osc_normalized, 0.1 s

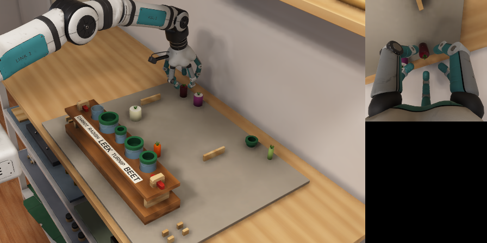R 836 206 933, 23 6 -97, 93 28 24, 61, tips 0 -38 146, 37 -12 147, 23 31 146, -23 31 147, -37 -12 146. Base. Camera 3 -905 1729, 49 65 -58, 82 -58 4

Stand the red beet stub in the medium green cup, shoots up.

[0.000, 0.000, 0.000, 0.000, 0.000, 0.000, 0.23, 0.000, 0.000, 0.000, 0.000, 0.000, 0.000, 0.000, 0.000, 0.000, 0.000, 0.000, 0.000, 0.000, 0.000, 0.000, 0.000, 0.000, 0.000]
